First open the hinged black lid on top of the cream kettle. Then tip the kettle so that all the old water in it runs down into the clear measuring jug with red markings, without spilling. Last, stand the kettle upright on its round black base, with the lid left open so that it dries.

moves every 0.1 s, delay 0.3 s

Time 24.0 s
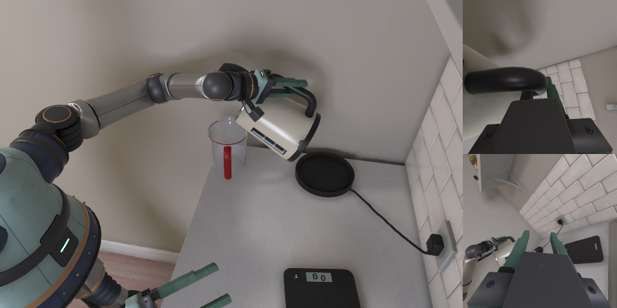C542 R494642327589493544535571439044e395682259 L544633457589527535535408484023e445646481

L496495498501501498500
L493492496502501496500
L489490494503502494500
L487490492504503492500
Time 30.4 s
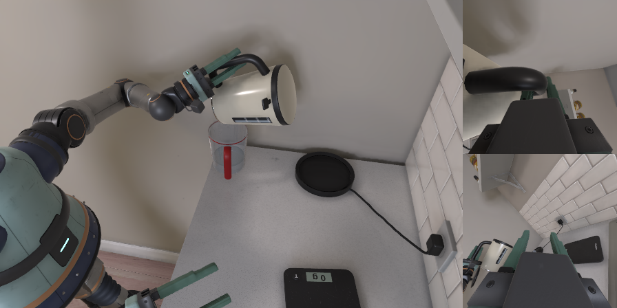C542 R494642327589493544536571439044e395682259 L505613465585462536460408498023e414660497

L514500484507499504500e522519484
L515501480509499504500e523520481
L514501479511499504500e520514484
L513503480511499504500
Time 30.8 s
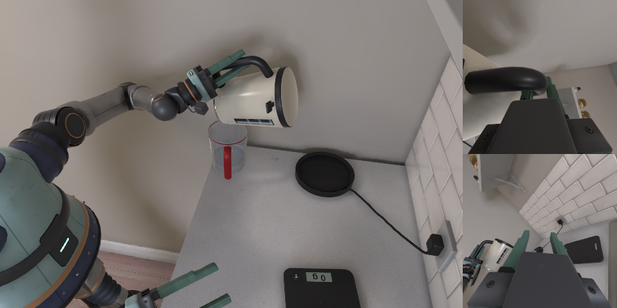C542 R494642327589493544535571439044e395682259 L509615462587465535466407491023e421665493

L512503481510500504500
L512504485508500504500
L512505488507501505500
L513504491505501505500
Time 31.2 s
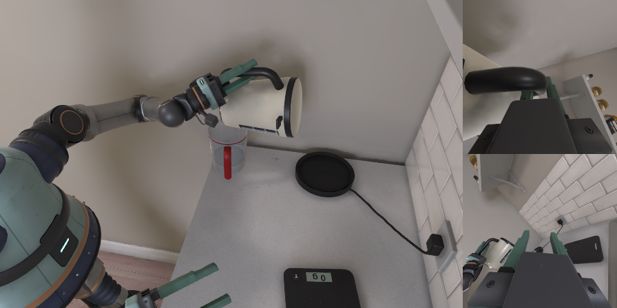C542 R494642327589493544535571439044e395682259 L516617454589468532475406476023e429670487

L513503494504500505500
L512504495503500506500
L511504495503500506500
L511504495504500506500
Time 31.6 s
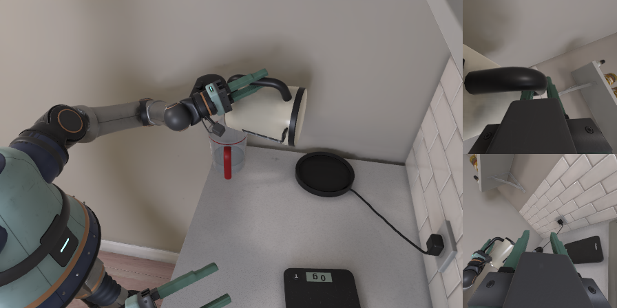C542 R494641327589493544535571439044e395682259 L522620449592474529484407468023e433670484

L512505495504500506500e508494496
L511506495504500506500
L510506495504501506500
L510506495503501507500
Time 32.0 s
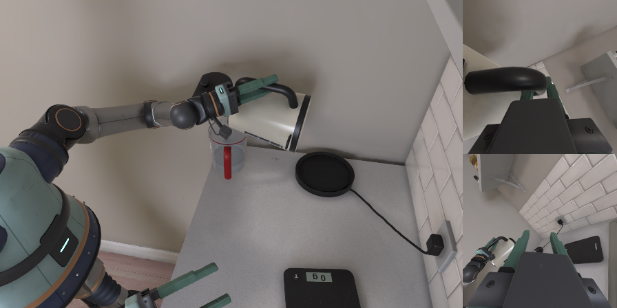C542 R494642327589493544535571439044e395682259 L528623448595484528495407464023e437669481

L511506496503500507500
L511507495503500507500
L511508496503500507500
L511507498502499507500
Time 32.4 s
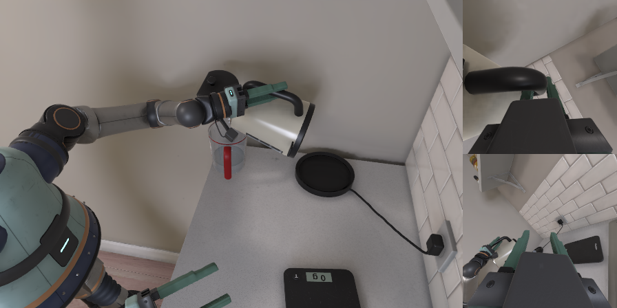C542 R494642327589493544535571439044e395682259 L533627446596495527506408461023e441667478

L511506500501499508500
L510504500500501508500
L510503500499503508500
L510502499499504509500
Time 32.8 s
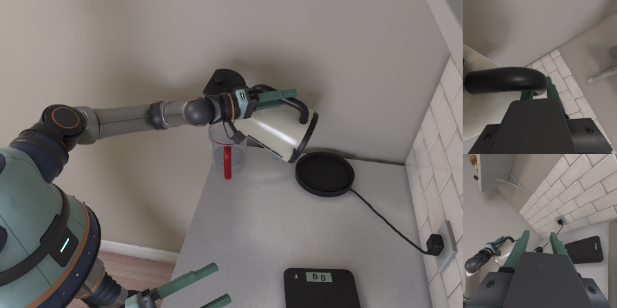C542 R494642327589493544535571439044e395682259 L538632445596506528517410459023e445666475

L510501499499505509500
L510501499498504509500
L510502499498503509500
L510503498499503508500
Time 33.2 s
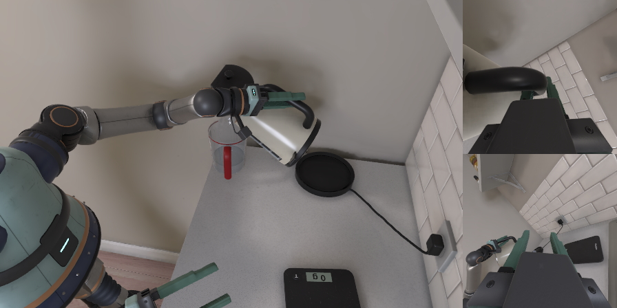C542 R494642327589493544535571439044e395682259 L543634445595520524528413461023e448663473

L508502498500503507500e506490496
L506501498500503506500
L505500498500502505500
L502500498501501503500
